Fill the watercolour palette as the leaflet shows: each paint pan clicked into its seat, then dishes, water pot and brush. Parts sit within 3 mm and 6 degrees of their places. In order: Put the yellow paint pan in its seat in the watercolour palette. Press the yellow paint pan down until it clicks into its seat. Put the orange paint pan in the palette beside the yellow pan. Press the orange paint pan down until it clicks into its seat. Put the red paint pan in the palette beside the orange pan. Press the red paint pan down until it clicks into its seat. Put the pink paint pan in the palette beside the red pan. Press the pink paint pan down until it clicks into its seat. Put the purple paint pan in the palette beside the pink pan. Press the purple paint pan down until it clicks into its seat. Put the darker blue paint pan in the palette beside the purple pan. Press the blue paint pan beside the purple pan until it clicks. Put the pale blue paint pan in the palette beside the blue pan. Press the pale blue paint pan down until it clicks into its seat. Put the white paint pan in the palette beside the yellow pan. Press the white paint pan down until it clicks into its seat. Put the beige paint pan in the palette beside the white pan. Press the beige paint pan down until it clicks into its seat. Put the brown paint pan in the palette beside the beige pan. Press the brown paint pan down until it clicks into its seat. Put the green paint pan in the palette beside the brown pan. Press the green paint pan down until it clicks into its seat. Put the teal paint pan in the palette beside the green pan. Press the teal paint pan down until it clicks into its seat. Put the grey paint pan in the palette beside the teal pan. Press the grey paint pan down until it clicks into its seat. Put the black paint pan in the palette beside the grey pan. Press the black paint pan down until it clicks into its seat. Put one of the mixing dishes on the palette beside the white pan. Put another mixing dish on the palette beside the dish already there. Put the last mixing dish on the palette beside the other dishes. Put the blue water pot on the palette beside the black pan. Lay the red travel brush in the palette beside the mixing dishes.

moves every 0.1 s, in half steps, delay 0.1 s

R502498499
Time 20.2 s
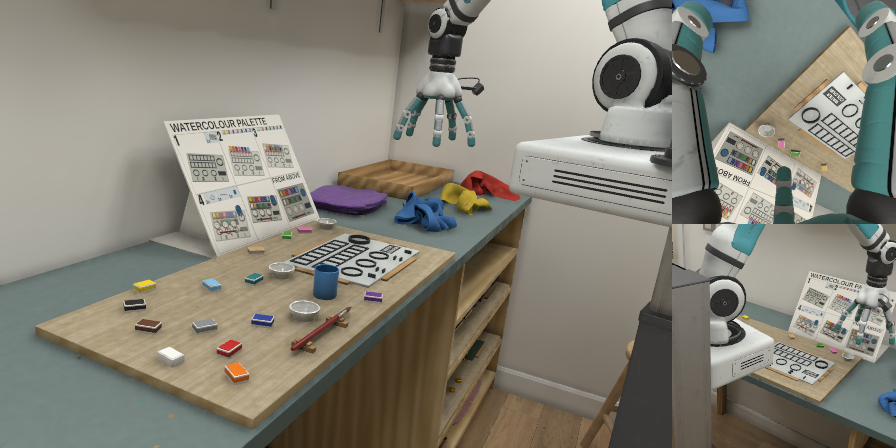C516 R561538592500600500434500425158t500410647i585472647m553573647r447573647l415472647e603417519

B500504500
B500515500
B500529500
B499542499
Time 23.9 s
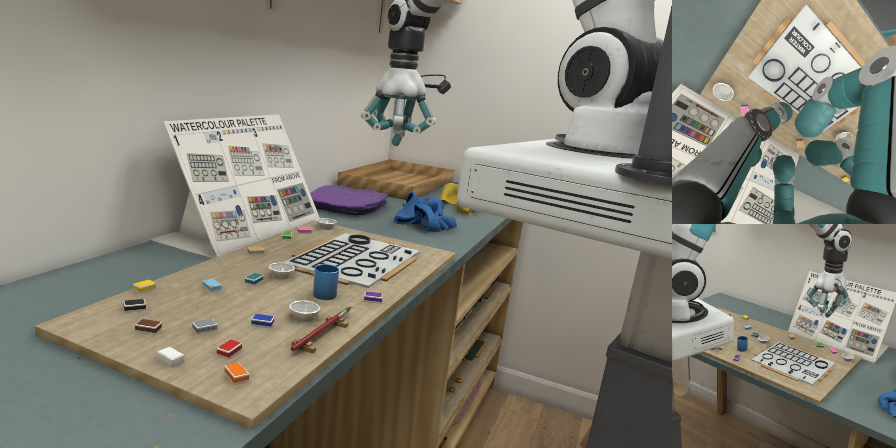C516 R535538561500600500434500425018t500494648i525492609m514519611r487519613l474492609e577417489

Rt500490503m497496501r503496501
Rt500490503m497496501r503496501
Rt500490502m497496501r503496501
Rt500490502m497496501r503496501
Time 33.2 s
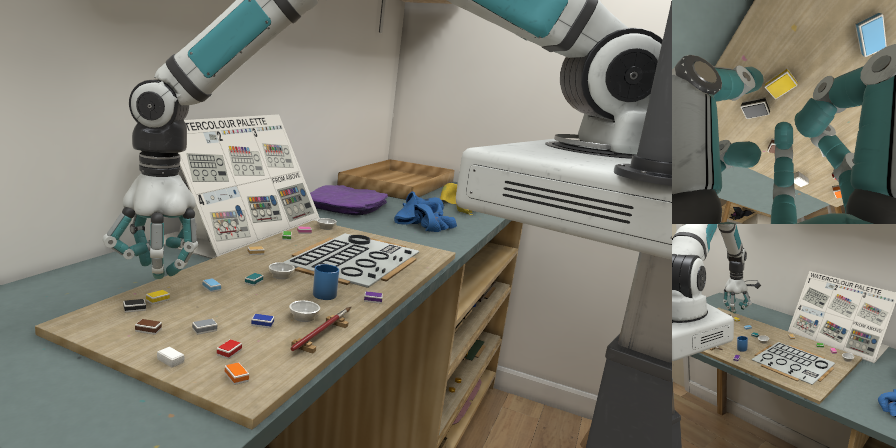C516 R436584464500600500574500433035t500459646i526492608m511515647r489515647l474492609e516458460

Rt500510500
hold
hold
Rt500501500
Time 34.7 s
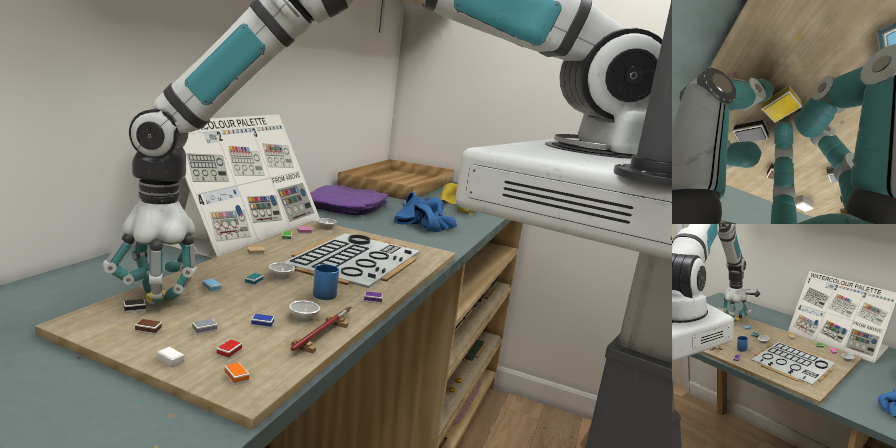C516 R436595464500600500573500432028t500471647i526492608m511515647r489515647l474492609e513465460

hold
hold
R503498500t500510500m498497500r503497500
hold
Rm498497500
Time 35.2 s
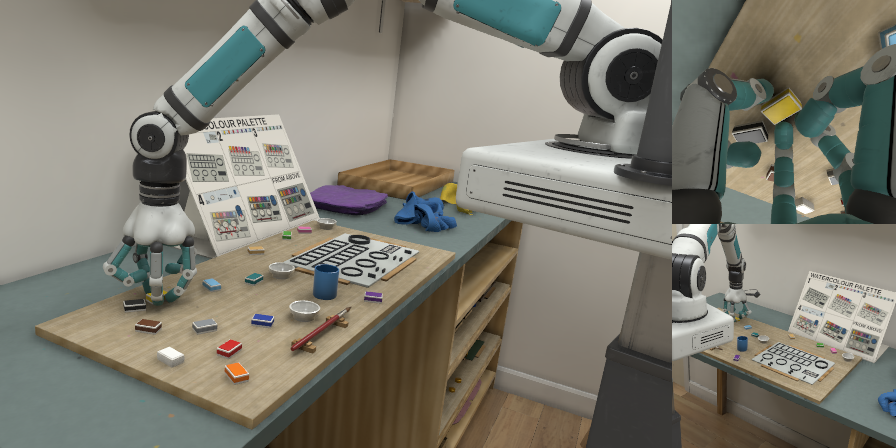C516 R436595464500600500573500432026t500473647i526492608m511514647r489514647l474492609e513465460

Rt500504500
Rt500506499m498497499r501497499
Rt500507498m497496498r501495498
Rt500509496m496494497r502494497
Rt500509495m496493496r502492496
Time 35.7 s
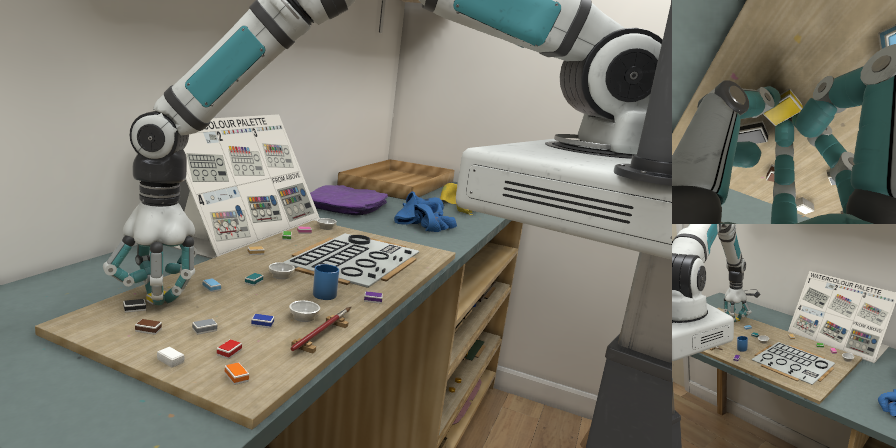C516 R436595464500600500573500432018t500481648i526492608m509513648r491513647l474492609e513465460

Rt500509494m496492495r503491495
Rt500509493m496491495r504490495
hold
hold
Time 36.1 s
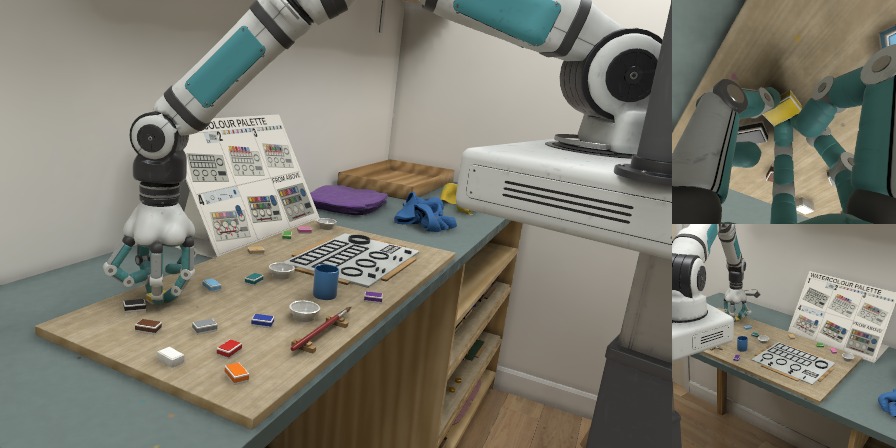C516 R436595464500600500573500432016t500480646i526492608m508512647r491511647l474492609e513465460

R509474506500504500500
R520454518500512500500
R546448546500530500500
R574456575500550500500
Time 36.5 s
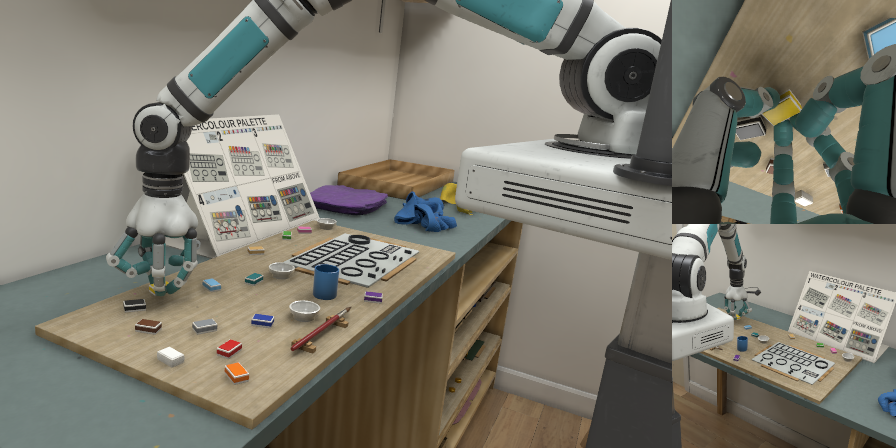C516 R438589467500600500568501427016t500480646i526492608m508512647r491511647l474492609e517457462

R588470592500560500500
R593484595500564500500
R595492597500566500500
R595494597500566500500
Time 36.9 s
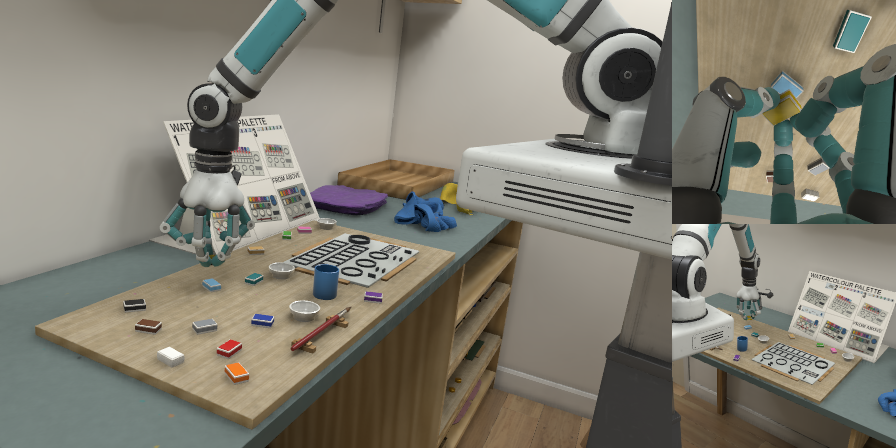C516 R457584487499600500529500404016t500480646i526492608m508512647r491511647l474492609e526444473

R595500597500566497500
R593508595500564497500
R589518593500562500500
R584524585500558500500
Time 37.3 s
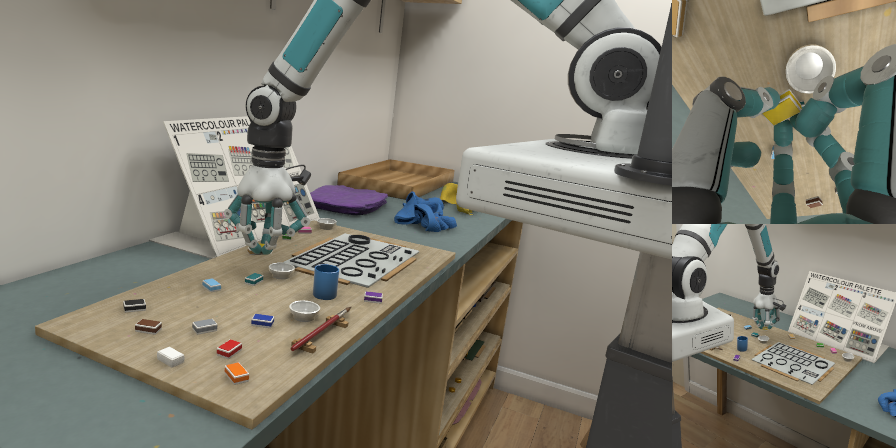C516 R477585508500600500480500402016t500480646i526492608m508512647r491511647l474492609e534440485

R566522564502544499500
R542518541502528499500
R520508520502514499500
hold
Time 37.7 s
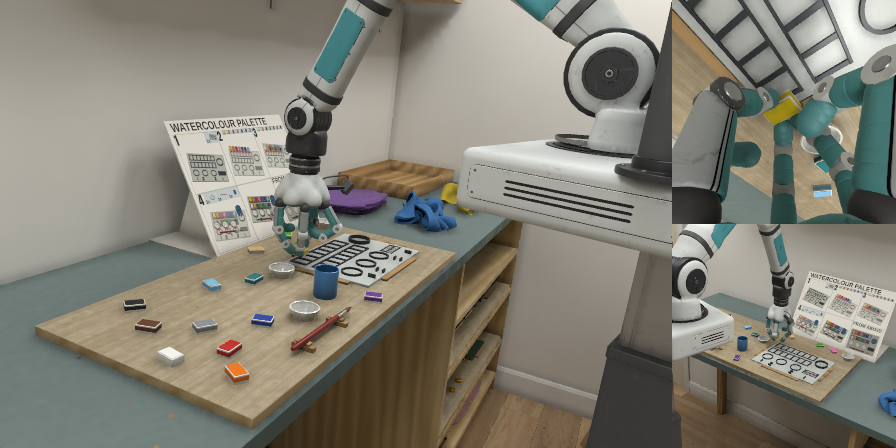C516 R489590520500600500452500412016t500480646i526492608m508512647r491511647l474492609e537441491

R503498500
hold
hold
R504506499500496500500
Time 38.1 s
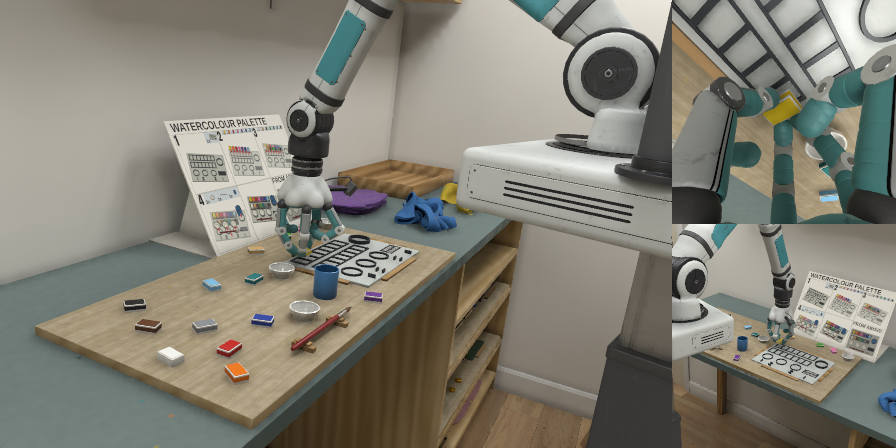C516 R489590520500600500452500412016t500480646i526492608m508512647r491511647l474492609e537441491

R504512499500494500500
R503514500
R503510500
hold
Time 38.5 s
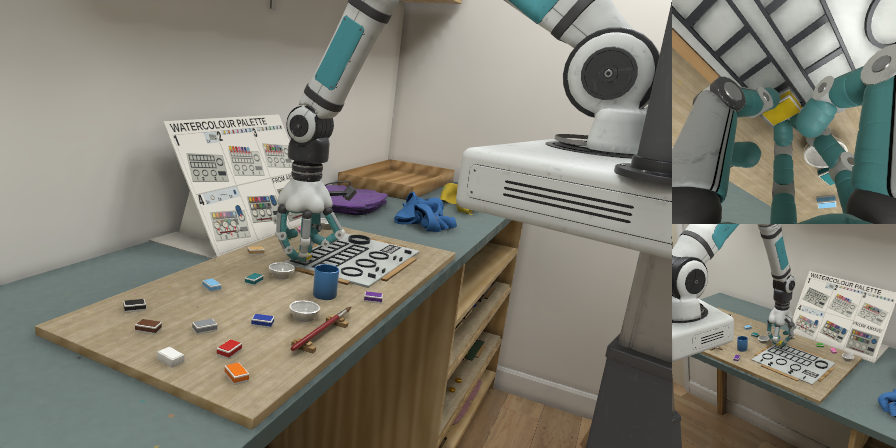C516 R490593520500600500454500411016t500480646i526492608m508512647r491511647l474492609e535443492

hold
R503498500
hold
Rt500492500m503505500r498502500
Rt500491499r497504500
Rt500492498r497505500
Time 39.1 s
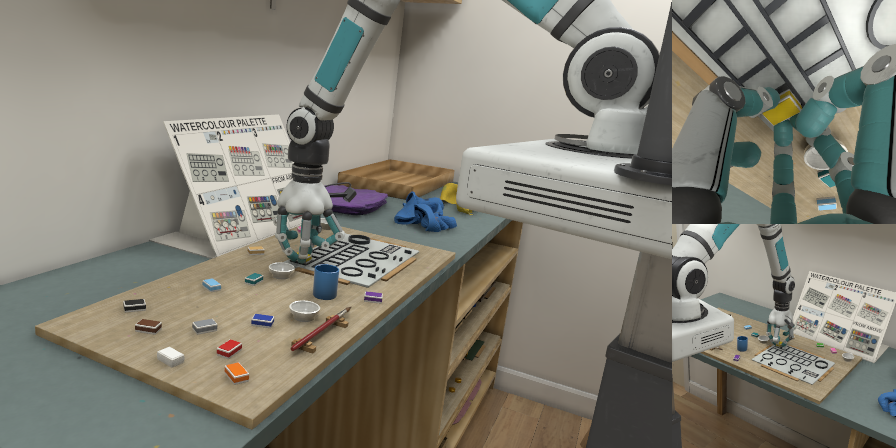C516 R490593520500600500454500411017t500479646i526492608m508512646r491511647l474492609e535443492

Rt500495500m502503500r498503500
Rt500499501m501500500r500501500
Rt500501502m500499500
hold
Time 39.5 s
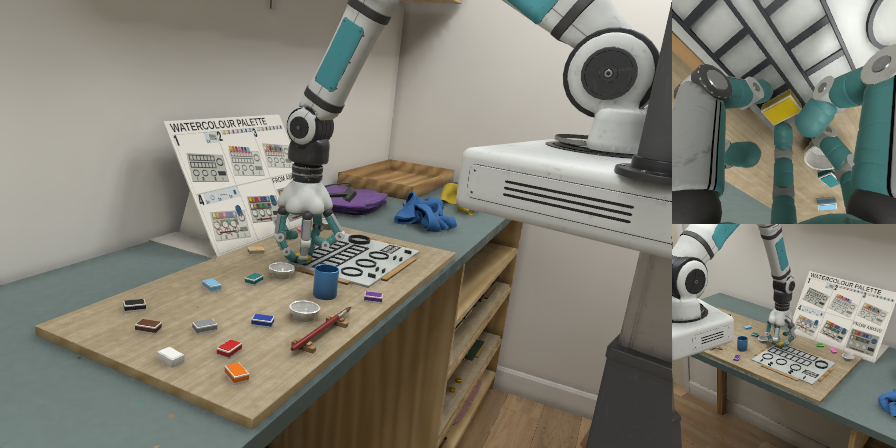C516 R490593520500600500454501411029t500471645i526492608m511516646r488515647l474492609e535443492

hold
Rm500499500
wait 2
R503482500t500499500
R500470497498500501500
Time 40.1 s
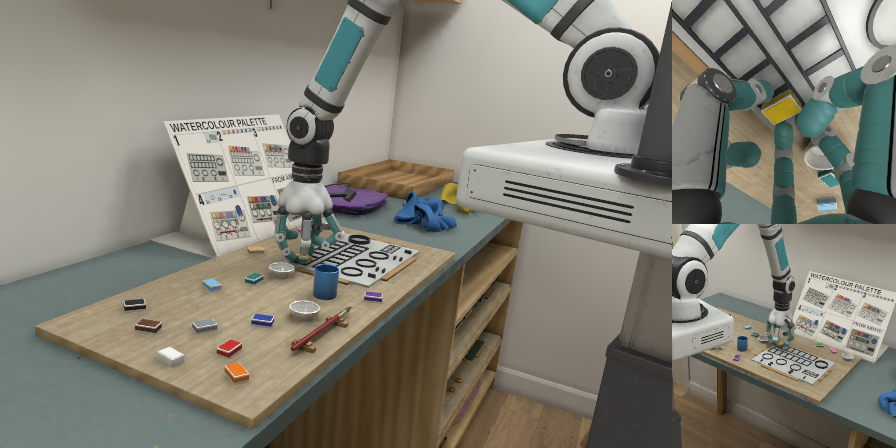C516 R490593520500600500454501411027t500472646i526492608m511515646r489515646l474492609e536442492

R492472481494502505500
R485488466487504507500
R489504474489502505500
R499516491
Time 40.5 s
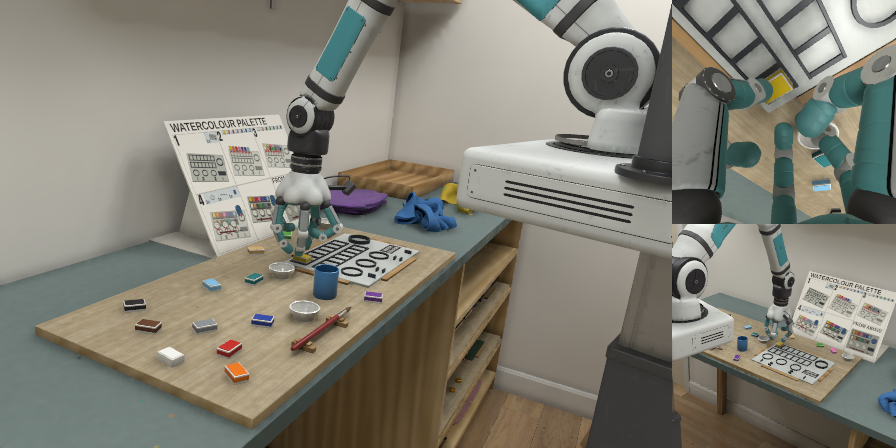C516 R487589516497600495453494412028t500471646i526492608m511515646r489515646l474492609e537441490

R503518500
R503516500
R502516499t500498502
Rt500496504
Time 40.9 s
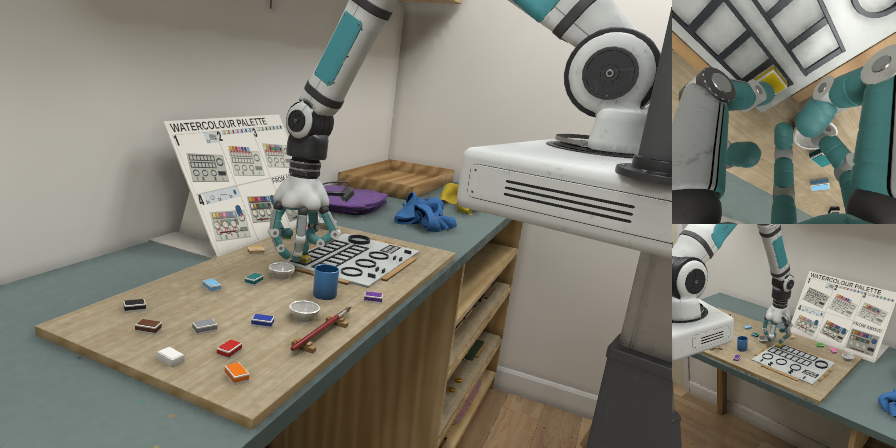C516 R487591516497600495453494412026t500474644i526492608m511515646r489515646l474492609e536442491

Rt500495505
hold
R501510494t500491505
R501494492497502502500t500489505
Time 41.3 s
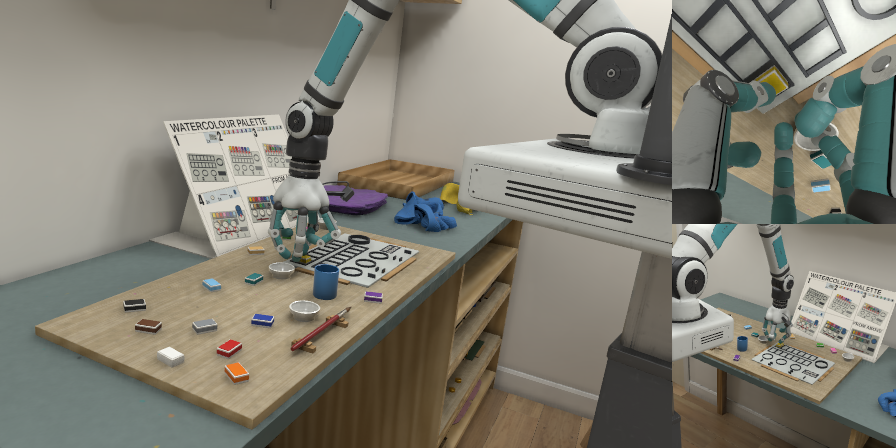C516 R487591516497600495453494412026t500474646i526492608m511515646r489515646l474492609e536442491

R501474484498508501500t500488504
R497462455497528500500t500491501
R494458423498550497500t500502497
R493464404498560497500t500507497
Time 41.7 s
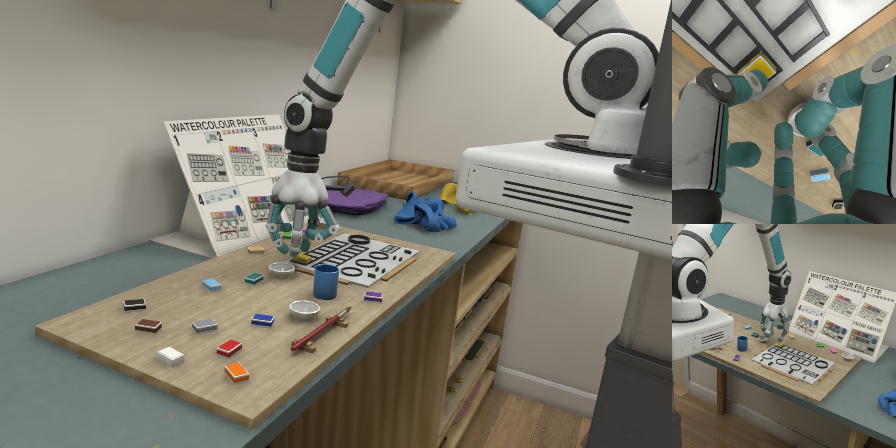C516 R486585509497600495440494420033t500463650i526492608m511515646r489515646l474492609e538436484

R490470401498564497500t500507498
R490474401499566496500t500505499
R490478401499566496500
R490484401499566498500
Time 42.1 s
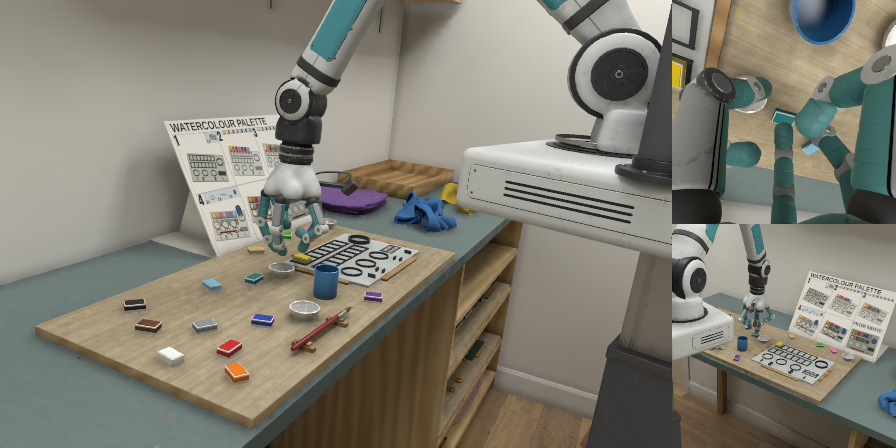C516 R483579487498600496410496458028t500471647i526492608m511515646r489515646l474492609e539431471

R490490401499566498500
R490492401498566497500
R490492401498566497500
R490492401500566497500
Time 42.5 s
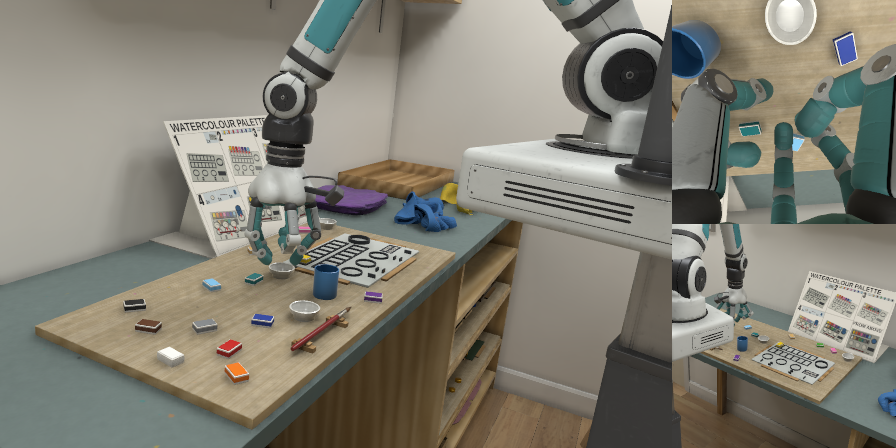C516 R480577465498600497400498506028t500471647i526492608m511515646r489515646l474492609e538429460

R489494399500566497500
R489496399499566498500
R489496402499566498500
R490496401500566500500
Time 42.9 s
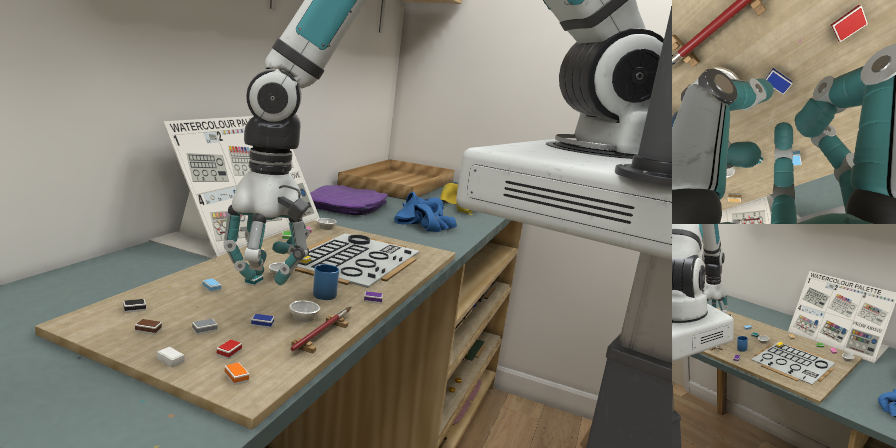C516 R478576443499600499415500553028t500471647i526492608m511515646r489515646l474492609e537431448

R489496402500564500500
R491498405500562500500
R491498413500558500500
R494498433500546500500
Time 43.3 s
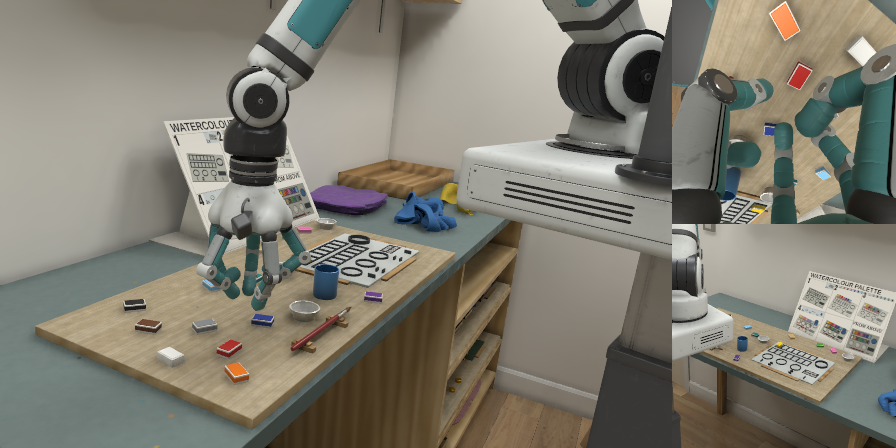C516 R475576422499600501448499586028t500471647i526492608m511515646r489515646l474492609e536433438

R498498457498530501500
R500498480498514501500
hold
hold
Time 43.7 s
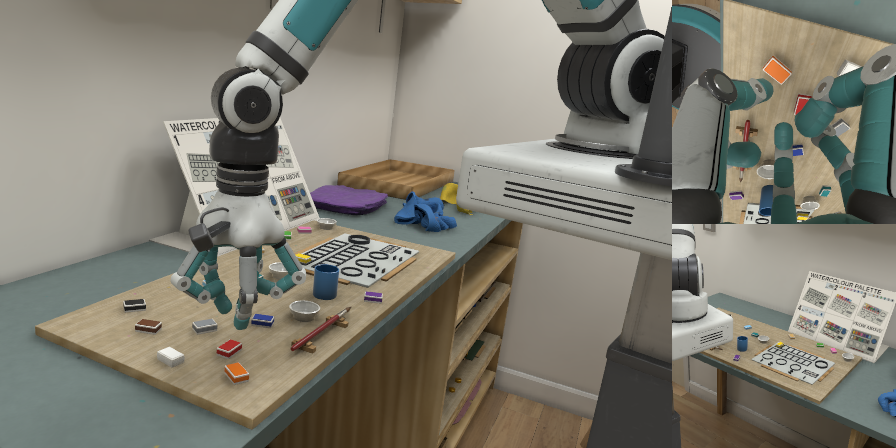C516 R474576414499600501466499594028t500471647i526492608m511515646r489515646l474492609e536434435

hold
Rt500489499
hold
Rt500490500
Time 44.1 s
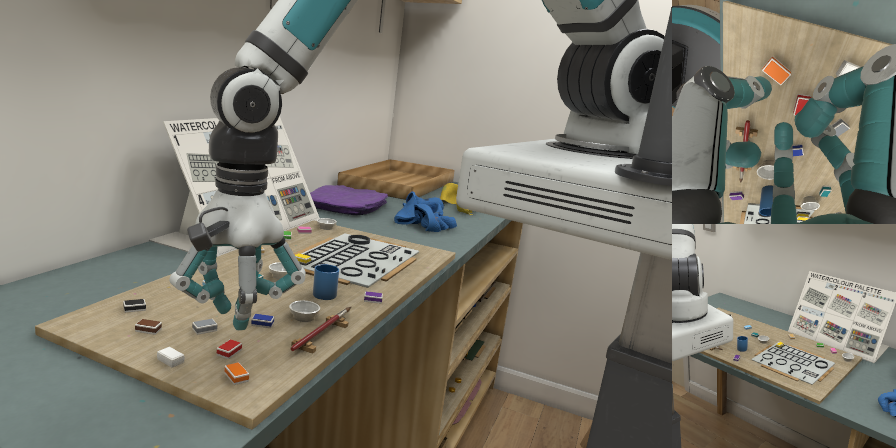C516 R474576414499600500466499594033t500463646i526492608m511515646r489515646l474492609e536434435

hold
hold
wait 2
R503498500500502500500
hold
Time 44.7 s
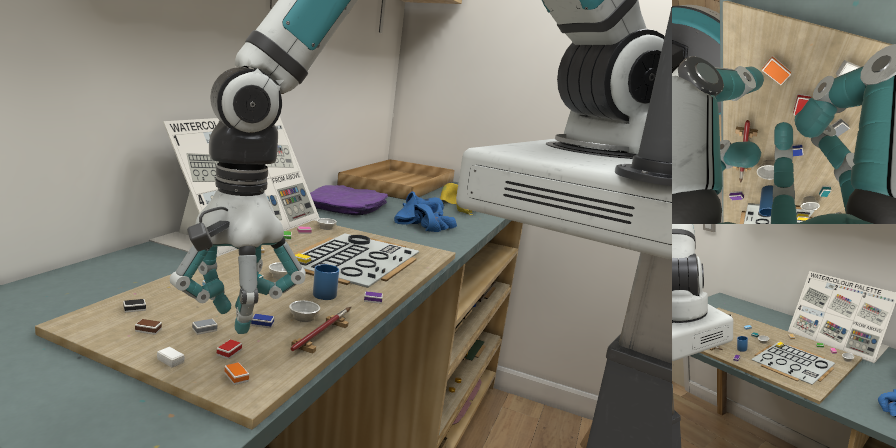C516 R474576414499600500466499594036t500459647i526492608m511515646r489515646l474492609e536434435

hold
R503518500500490500500
R501538502499482498500
R501554502499476498500
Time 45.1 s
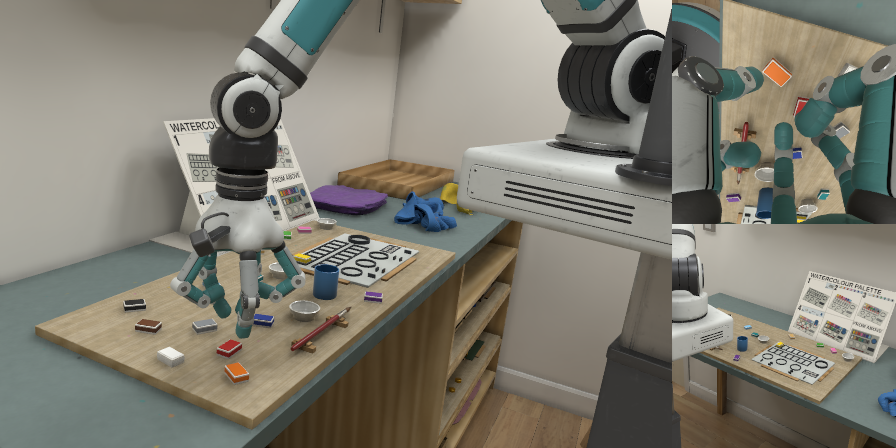C516 R474580414500600500460500592036t500459647i526492608m511515646r489515646l474492609e534437434

R501558502498474501500
R503554500498478501500
R503542500500486500500
R503530500
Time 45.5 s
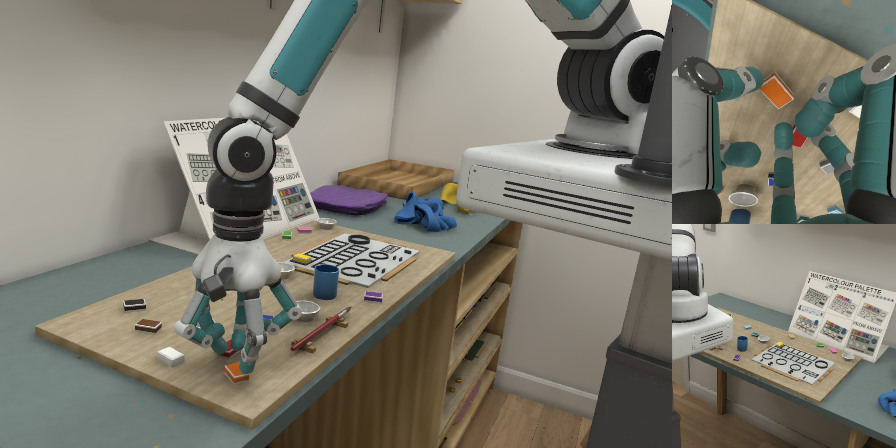C516 R474591414500600500447501585036t500459647i526492608m511515646r489515646l474492609e529443433

R503520500
R503508500
hold
R503498500
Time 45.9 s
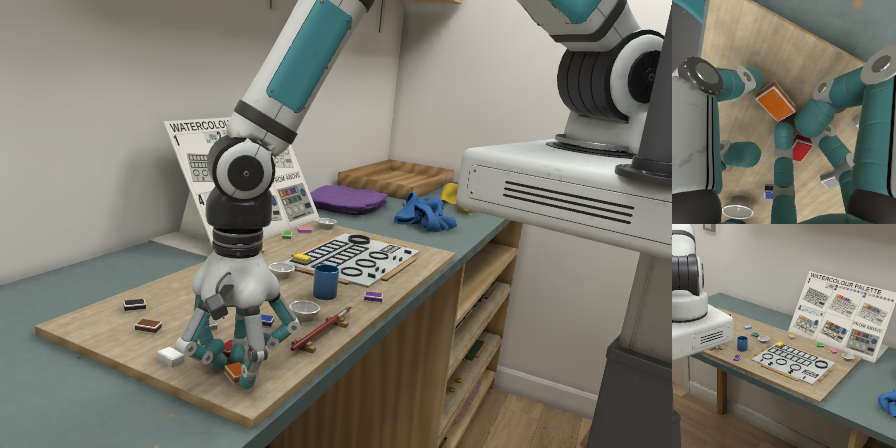C516 R474595414500600500446500584036t500459647i526492608m511515646r489515646l474492609e527446432

hold
Rt500510500m498497500r503496500
hold
Rm498497500
Rr501499500
Rt500504499m499498500r502498499
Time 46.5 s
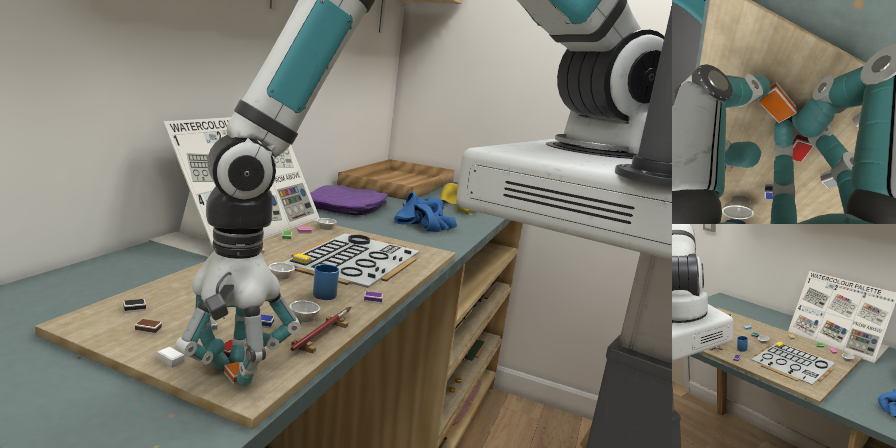C516 R474595414500600500446500584026t500468647i526492608m509513647r491512647l474492609e527446432

Rt500506498m498497500r502497499
Rt500507497m497496499r503496498
Rt500508497
Rt500508497m497495497r503495497
